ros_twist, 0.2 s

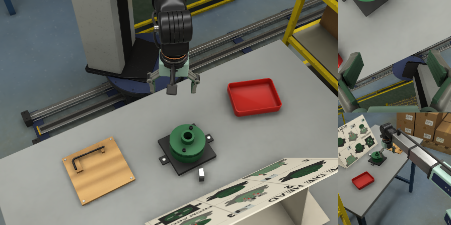R 323 -709 122, 0 0 -100, -97 -22 0, 96. Base. Camera 461 -1328 944, -13 55 -83, 97 24 1

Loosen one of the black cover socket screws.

twist: {linear: {x: 0.174, y: -0.166, z: -0.018}, angular: {x: 0.02, y: -0.01, z: -1.52}}
gripper: {position: 0.096}
cmd_vel: {linear: {x: 0.000, y: 0.000}, angular: {z: 0.00}}
